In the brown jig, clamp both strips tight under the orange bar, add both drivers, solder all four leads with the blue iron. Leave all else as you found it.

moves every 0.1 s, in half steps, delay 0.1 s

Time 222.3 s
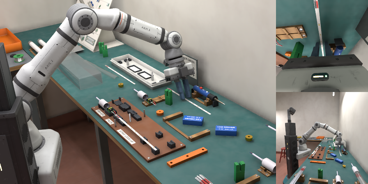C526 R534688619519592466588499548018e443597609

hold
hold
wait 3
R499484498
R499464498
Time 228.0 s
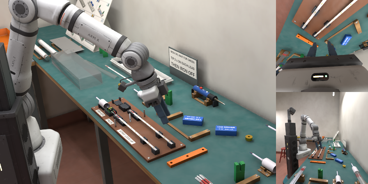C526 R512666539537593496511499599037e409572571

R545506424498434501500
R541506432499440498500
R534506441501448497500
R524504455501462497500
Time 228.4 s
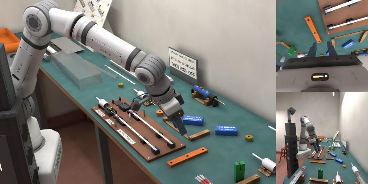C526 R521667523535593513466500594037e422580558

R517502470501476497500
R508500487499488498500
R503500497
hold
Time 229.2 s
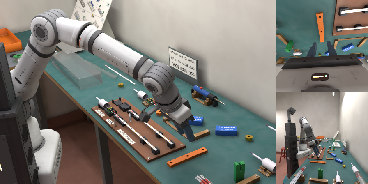C526 R525670518533592518452500588037e428586552

R501564502
R499562503
R500552500
R500536500
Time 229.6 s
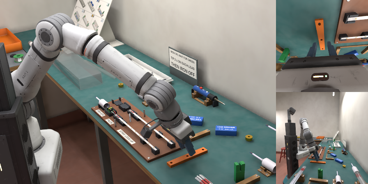C526 R525683518533592518452500588037e432589550

R500524500
R498512501
hold
R500500500
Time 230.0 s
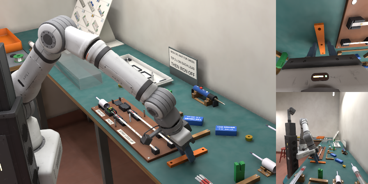C526 R525687518534592518452500588037e433591549

R500498500500500500463
hold
hold
hold
hold
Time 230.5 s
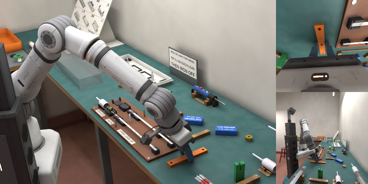C526 R525687518534592518452500588022e433591549

hold
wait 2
R501474502
R501446502
R496414508
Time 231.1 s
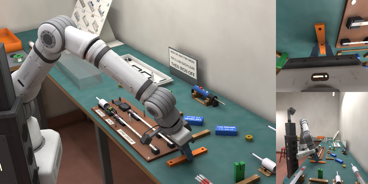C526 R525686518533592518452500588021e433590549

R487402517
R464418547
R443448578
R431474597
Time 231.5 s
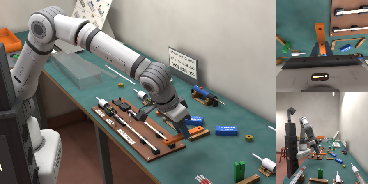C526 R521668523534592518452500588021e425583555

R426490601
R426500601
R426500601
R426498601
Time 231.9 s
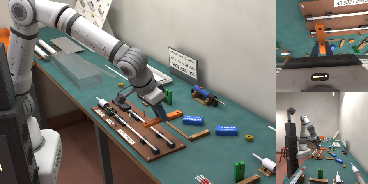C526 R506665544534592518452501588021e408572568

R424498602
R426500601
R429504598
R442522581
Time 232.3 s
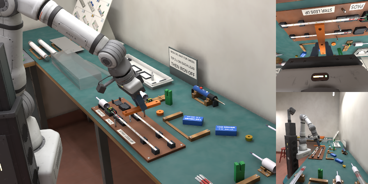C526 R490665565534592518452501588021e391567578

R457540558
R477546532
R491538512502500499500
R498522501
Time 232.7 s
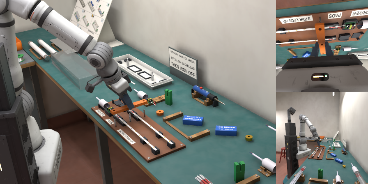C526 R480672578534592518452500588021e384566581

hold
hold
R502500499
R502502499
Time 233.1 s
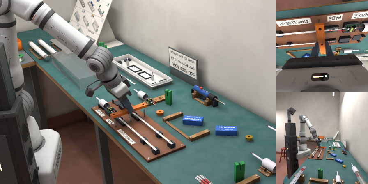C526 R480675578534592519452500588021e386566580

R502510499
R502518499499500503500
R502522499
R502520499
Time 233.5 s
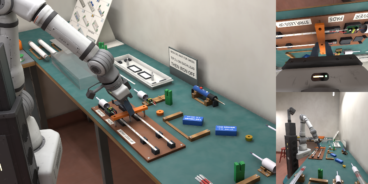C526 R480677578533593518452500588021e388566580

R500520500
R500520500
R500512500
hold
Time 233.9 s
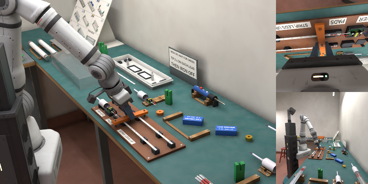C526 R480682578533593518452500588021e391567580

hold
R500502500500500500515
hold
hold
hold
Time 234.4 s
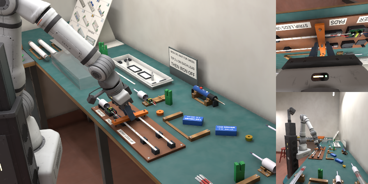C526 R480682578533593518452500588032e391567579

hold
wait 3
R492476496
R484450491500498500500
R481424490496490499500
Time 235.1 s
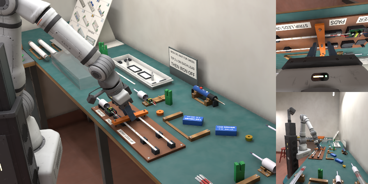C526 R480680578533593518452500588036e390566580

R491418493490480502500
R517446505483466506500
R543482518477452508500
R558504526476444511500
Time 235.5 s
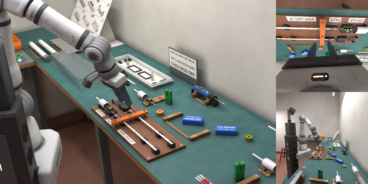C526 R478665577530594516440505580036e381566581

R557504528478444510500
R557504528481444511500
R557506528483444511500
R556506526485442512500
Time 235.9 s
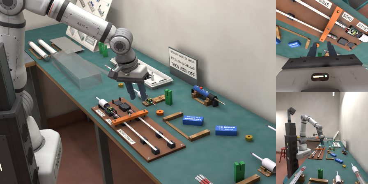C526 R491666583516598509412510547036e397568581

R556504526485444512500
R551504524488450513500
R542504521491456512503
R531504514495468508500
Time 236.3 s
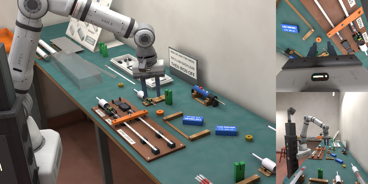C526 R502667588505600503400504508036e414573584

R520502510498480505500
hold
R503500501500498500500
hold
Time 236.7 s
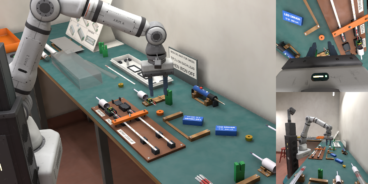C526 R507668591500600500400500491039e420576585

hold
hold
hold
R500528500500502500500
R501556502500504500500
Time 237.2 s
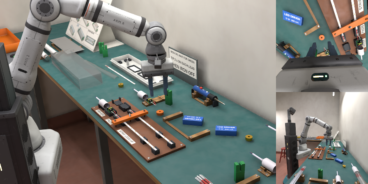C526 R507668591500600500400500491039e420576585

R501576502500506500500
R499576503
R501560502
R500540500
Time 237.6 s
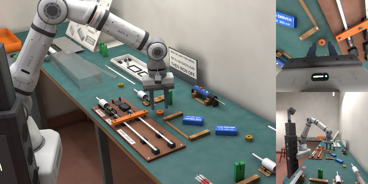C526 R507684591500600500400500494039e425579586

R500518500
R498506501
hold
R500500500500500500461
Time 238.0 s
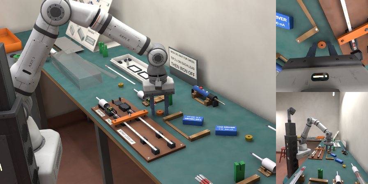C526 R507687591500600500400500494039e428580586

hold
hold
hold
hold
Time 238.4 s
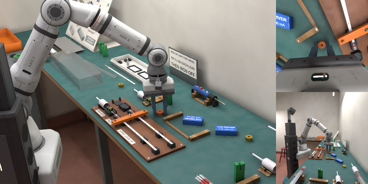C526 R507687591500600500400500494027e428580586

hold
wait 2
R500474500
R499446498
R492420496500490500500
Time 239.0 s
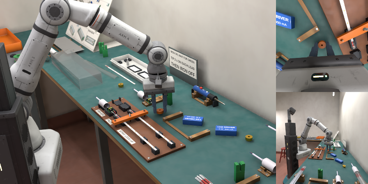C526 R507684591500600500400500494026e427580586

R482412492500478500500
R467436484500462500500
R455470480500448500500
R449494478501440502500
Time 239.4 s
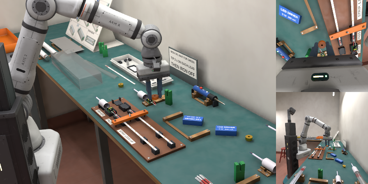C526 R502669589500600500404500473026e418575585

R449498476501438502500
R451500475500438500500
R451500477500438500500
R449500478500438500500
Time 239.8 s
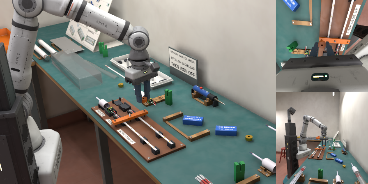C526 R491669584500600500425500434026e408571583

R449500478500440500500
R455502480500446500500
R462506484500454500500
R477520489500470500500
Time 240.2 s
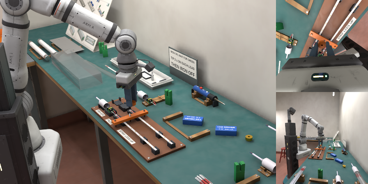C526 R481669579501600500459500409026e399568582

R489530493501486502500
R497524499
hold
hold
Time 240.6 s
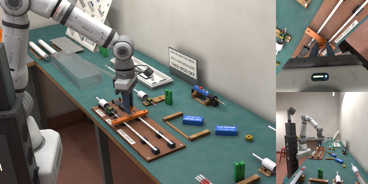C526 R479674578500600500468500405026e399568581

hold
R500506500500498500500
R502512499
R502514499
R500512500
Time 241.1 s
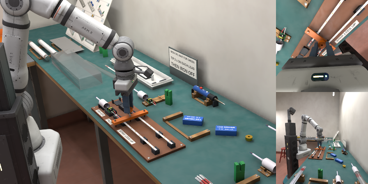C526 R479675578500600500469500405026e400568581

R500512500
R500512500
hold
R500502500
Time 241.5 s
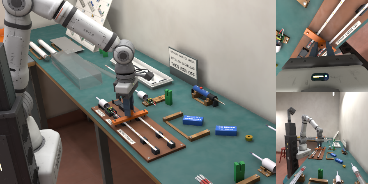C526 R479678578500600500469500405026e401569581

hold
hold
R500502500499522498500
R500502500499548498500
R500502500500578500500
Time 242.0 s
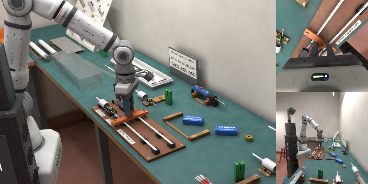C526 R479678578500600500464500407026e401569581

R500502500498600501500
R500502500498610501500
R500502500498614501500
R500502500498614501500
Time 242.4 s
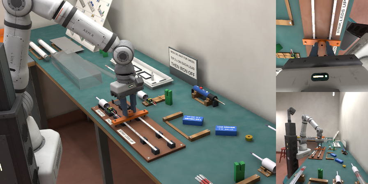C526 R479678578500600500414500449026e401569581

R499502498498614501500
R499502498498612501500
R497502499498612501500
R497502499498614501500
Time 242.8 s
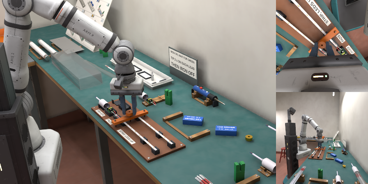C526 R479678578500600500404500528026e401569581

R497502499498614501500
R497502499498614501500
R497502499498612501500
R497502499498612501500
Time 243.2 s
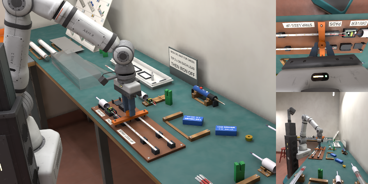C526 R480678578500600500456500590026e401569581

R498502501498614501500
R498502501498614501500
R498502501498612501500
R498502501500612500500
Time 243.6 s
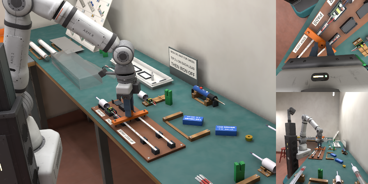C526 R480678578501600500536500593026e401569581

R498502501500614500500
R498502501499614503500
R498502501501614502500
R498502501500614500500
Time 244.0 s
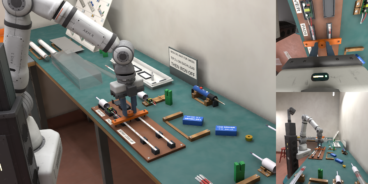C526 R480678578500600500593500538026e401569581

R499502503498612501500
R499502503498612501500
R499502503500612500500
R499502503500612500500
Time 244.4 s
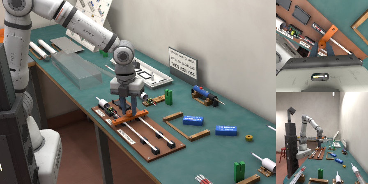C526 R479678578500600500591500457026e401569581

R499502503500610500500
R501502502500590500500
R500502500500566500500
R500502500500536500500
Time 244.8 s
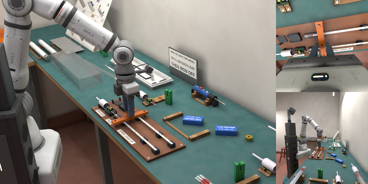C526 R479678578500600500537500407026e402569581

hold
hold
R500502500500500500510
R500502500500500500509
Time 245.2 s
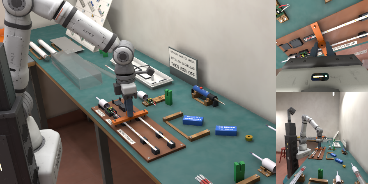C526 R479678578500600500522500402026e401569581

hold
hold
R500500500500496500500
R500498500500478500500
